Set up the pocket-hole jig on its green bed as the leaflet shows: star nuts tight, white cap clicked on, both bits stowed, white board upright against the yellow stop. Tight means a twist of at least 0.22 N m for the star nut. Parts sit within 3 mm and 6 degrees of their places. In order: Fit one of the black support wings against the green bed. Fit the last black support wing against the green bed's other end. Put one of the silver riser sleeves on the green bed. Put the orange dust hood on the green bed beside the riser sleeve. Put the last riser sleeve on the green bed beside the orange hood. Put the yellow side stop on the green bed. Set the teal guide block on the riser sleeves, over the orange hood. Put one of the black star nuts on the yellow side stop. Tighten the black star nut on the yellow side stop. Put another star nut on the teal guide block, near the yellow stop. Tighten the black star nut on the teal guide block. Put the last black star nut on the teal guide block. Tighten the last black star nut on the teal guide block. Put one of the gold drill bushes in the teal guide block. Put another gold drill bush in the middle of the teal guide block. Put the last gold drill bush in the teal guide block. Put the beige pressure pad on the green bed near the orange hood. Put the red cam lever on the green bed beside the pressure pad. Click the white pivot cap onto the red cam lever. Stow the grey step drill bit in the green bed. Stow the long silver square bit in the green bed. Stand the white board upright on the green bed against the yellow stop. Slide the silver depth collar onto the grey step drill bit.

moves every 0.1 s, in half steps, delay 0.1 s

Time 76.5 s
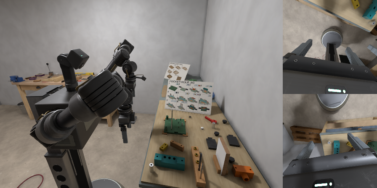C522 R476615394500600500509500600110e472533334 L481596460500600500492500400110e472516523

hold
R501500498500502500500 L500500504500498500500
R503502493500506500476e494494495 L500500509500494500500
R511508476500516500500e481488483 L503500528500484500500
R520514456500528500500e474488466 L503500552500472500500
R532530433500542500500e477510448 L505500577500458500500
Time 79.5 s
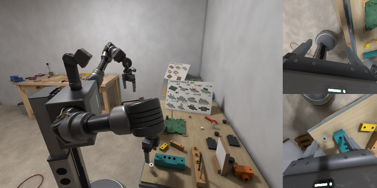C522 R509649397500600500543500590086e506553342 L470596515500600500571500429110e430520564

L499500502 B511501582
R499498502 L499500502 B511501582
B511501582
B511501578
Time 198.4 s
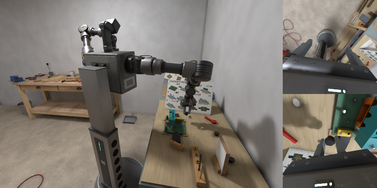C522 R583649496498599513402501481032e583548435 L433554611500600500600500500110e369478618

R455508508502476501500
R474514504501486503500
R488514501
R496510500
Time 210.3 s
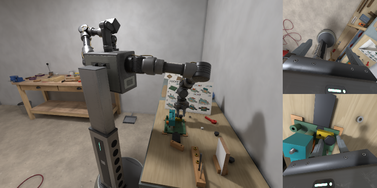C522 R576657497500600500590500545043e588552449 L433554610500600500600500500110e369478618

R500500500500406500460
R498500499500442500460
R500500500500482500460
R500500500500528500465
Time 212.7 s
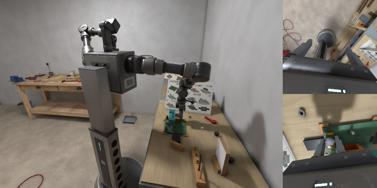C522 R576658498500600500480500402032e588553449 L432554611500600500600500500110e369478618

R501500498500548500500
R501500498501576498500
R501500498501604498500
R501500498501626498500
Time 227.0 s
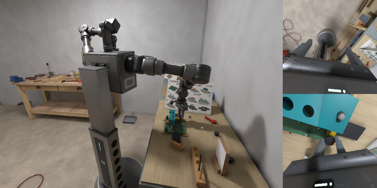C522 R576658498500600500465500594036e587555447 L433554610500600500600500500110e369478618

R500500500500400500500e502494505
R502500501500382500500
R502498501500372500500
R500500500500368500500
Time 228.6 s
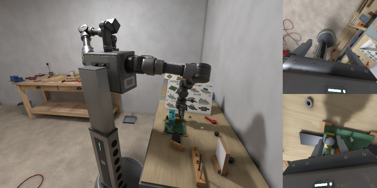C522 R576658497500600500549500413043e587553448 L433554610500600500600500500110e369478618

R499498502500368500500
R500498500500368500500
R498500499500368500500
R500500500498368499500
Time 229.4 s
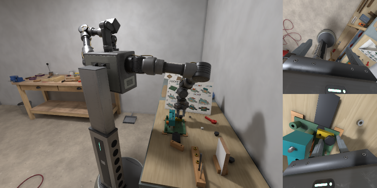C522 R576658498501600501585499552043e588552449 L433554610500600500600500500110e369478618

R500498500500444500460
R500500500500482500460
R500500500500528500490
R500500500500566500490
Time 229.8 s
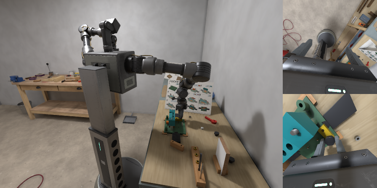C522 R576658498500600500565499576032e588552449 L433554610500600500600500500110e369478618

R500500500500600500490
R500500500500622500500
R500500500502630501500
R500500500502634501500e500498500
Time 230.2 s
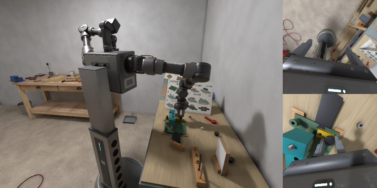C522 R576658498501600500599499510032e588553449 L433554611500600500600500500110e369478618

R500500500502636501500
R500500500502634501500
R500500500502634501500
R500500500502634501500
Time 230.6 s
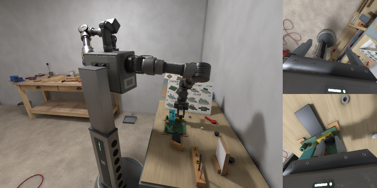C522 R576658498501600500578499438032e588553449 L433554611500600500600500500110e369478618

R500500500502636501500
R500500500502634501500e500498496
R500500500502634501500
R500500500502636501500
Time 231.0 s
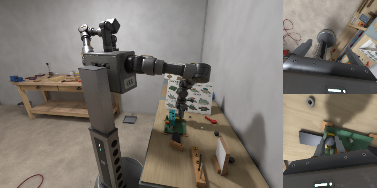C522 R576658498501600499503499400032e588554449 L433554611500600500600500500110e369478618

R500500500503636499500
R500500500503636499500
R500500500503634499500e500496496
R500500500503632499500
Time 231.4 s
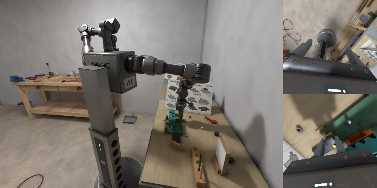C522 R576658498500600499424499435032e587554449 L433554610500600500600500500110e369478618

R500500500503618499500
R500500500501596498500
R500500500501558498500
hold
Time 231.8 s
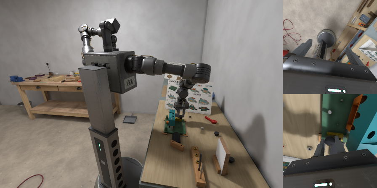C522 R576658498500600500400500504032e587554448 L433554610500600500600500500110e369478618

hold
hold
R500500500501512498500
R500500500501526498500
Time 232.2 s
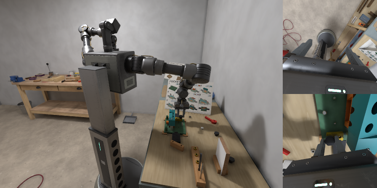C522 R576658498500600500401500510032e587554448 L433554610500600500600500500110e369478618

R500500500501534498500
R500500500501534498500
R500500500498534499500
R500500500498534499500
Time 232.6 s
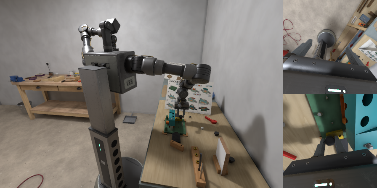C522 R576658498500600500405500532032e587555447 L433554610500600500600500500110e369478618

R500500500500534500500
R500500500501534498500
R500500500501528498500
R500500500500490500500
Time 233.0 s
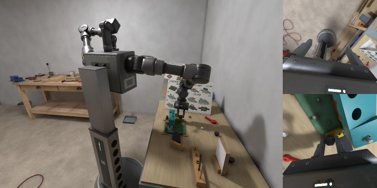C522 R576658498500600501412500548032e587555447 L433554610500600500600500500110e369478618

hold
hold
hold
hold
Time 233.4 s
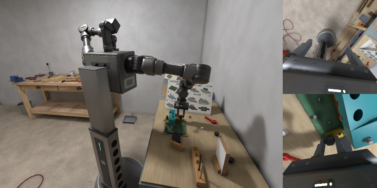C522 R576658498500600500408500540032e587555447 L433554610500600500600500500110e369478618

R500500500500508500500
R500500500500516500500
hold
R500500500500510500500
hold
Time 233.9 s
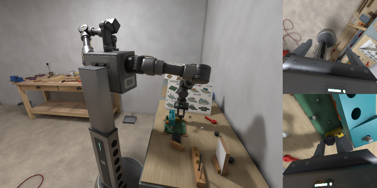C522 R576658498500600500411500546032e587555447 L433554610500600500600500500110e369478618

hold
R500500500500502500515
hold
hold
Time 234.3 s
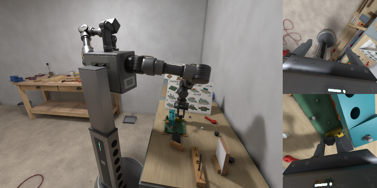C522 R576658498500600500411500546034e587555447 L433554610500600500600500500110e369478618

hold
R500498500
R500490500
R500478500
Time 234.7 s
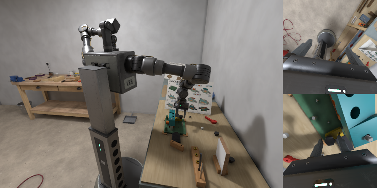C522 R576657498500600500412500547047e587555447 L433554610500600500600500500110e369478618

R509456504500494500500
R523442508500488500500
R543446517500476500500
R555464523500468500516
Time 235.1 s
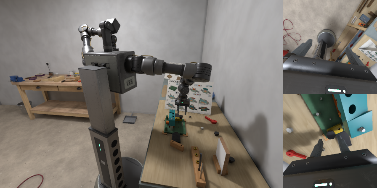C522 R581648500500600501407499537047e587551445 L432554610500600500600500500110e369478618

R559484525500466500500
R552494521498470499500
R535500514498480499500
R519500506500488500500
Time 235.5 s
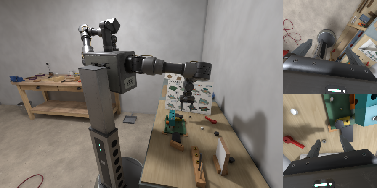C522 R590646503500600500402500521063e588551449 L433554611500600500600500500110e369478618

R506500501
hold
hold
hold
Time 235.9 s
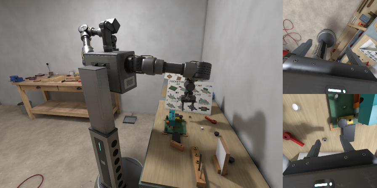C522 R591646503499600501402499519063e588551449 L432554610500600500600500500110e369478618

hold
B500500496
B499500484
B497500466
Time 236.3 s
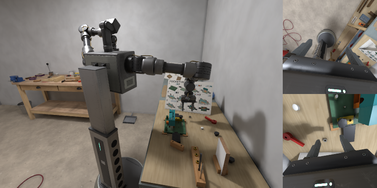C522 R591646501499600500402499521063e587551446 L434554611500600500600500498110e371478619

R500500496 B496500449
L504498495 B495500437
B495500431
R502500496 B495500431
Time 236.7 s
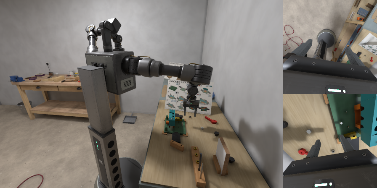C522 R588647473500600500407499537063e575551420 L452554607500600500598500482110e391478626

B495500435
B496500444
R498498504 B497500459
B498500477
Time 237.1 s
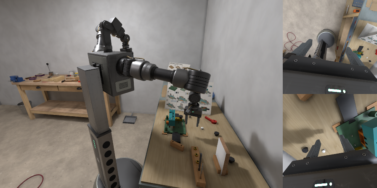C522 R580646446500600501415499552063e559551397 L469554601500600500594500465110e411478630

R500500504 L499500502
R499500506
L496502505
hold
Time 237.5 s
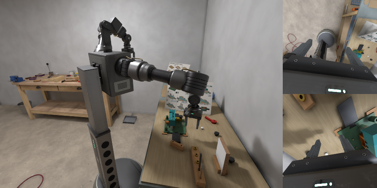C522 R579646446500600501415499552063e558551396 L469554602500600500594500465110e412478630

R501500498
hold
L501498498
hold
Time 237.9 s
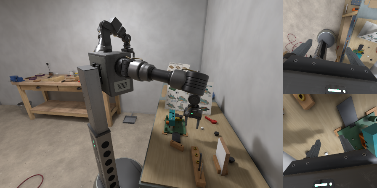C522 R580647446500600501415499552063e558551396 L468554601500600500594500465110e412478631

hold
hold
hold
R504500500500498500500
R515502500500492500500
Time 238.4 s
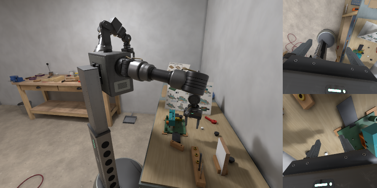C522 R580646446500600501415499552063e558551396 L468554601500600500594500465110e412478630

R539504502500480500500
R565508503500466500500
R597512504500448500500
R619516504500436500500
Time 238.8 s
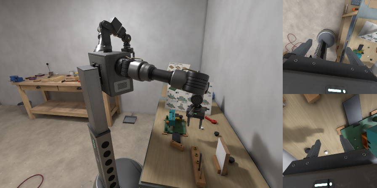C522 R588648446499600501408499538063e561552401 L468554601500600500594500465110e412478630

R629518506499432497500
R629518506499432497500
R617514505499438497500
R601512504499446497500
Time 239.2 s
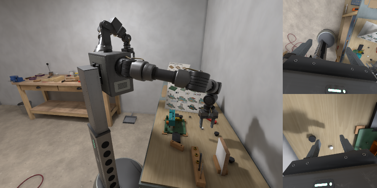C522 R612651448499600501400499496063e570555417 L469554601500600500594500465110e412478630

R576510502499458497500
R556514501499470497500
R535522500499482497500
R520528500498490499500
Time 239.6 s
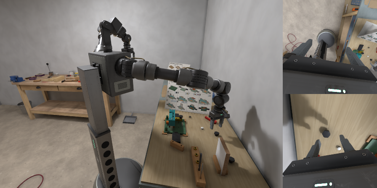C522 R625653448500600500404500470063e574558431 L468554602500600500594500465110e412478630

R507526499
R504516500
R500508500501500498500
hold
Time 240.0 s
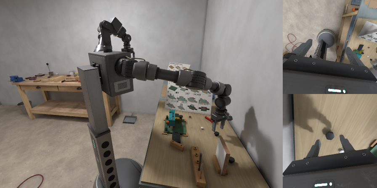C522 R627658448500600500405500467063e574560435 L469554602500600500594500465110e412478630

hold
hold
hold
hold
